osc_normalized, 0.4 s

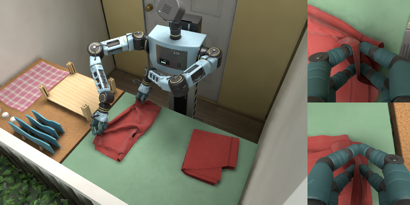R 604 -279 69, 64 -8 -76, -13 -99 0, 0, tips 19 -4 131, 19 6 132, -19 6 133, -19 -8 133. L 255 -168 46, 34 -21 -91, -94 -3 -34, 0, tips 19 7 128, 19 -7 129, -19 -6 129, -19 7 129. Base. Camera 1221 473 1282, -59 -33 -74, -43 90 -6

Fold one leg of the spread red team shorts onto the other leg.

[0.001, -0.003, -0.018, 0.000, 0.000, 0.000, 1.00, 0.000, 0.000, 0.000, 0.000, 0.000, 0.000, 0.000, 0.000, 0.000, 0.000, 0.000, 0.000, 0.001, -0.006, -0.006, 0.012, -0.005, -0.021, 1.00, 0.000, 0.000, 0.000, 0.000, 0.000, 0.000, 0.000, 0.000, 0.000, 0.000, 0.000, 0.000, 0.000, 0.000, 0.000]
